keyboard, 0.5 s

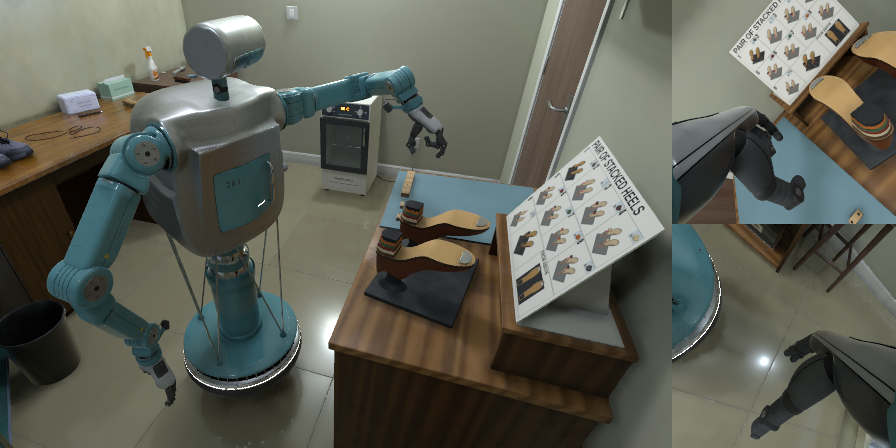R -528 1051 704, -47 86 20, 70 50 -50, 96, tips 15 -12 123, 21 106 124, 4 106 125. L 273 464 1088, 1 100 -1, -89 1 46, 41, tips 15 -9 117, 15 -86 118, 6 -44 74. Base. Camera 1476, 0 55 83, 100 -1 0

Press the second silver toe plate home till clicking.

esc
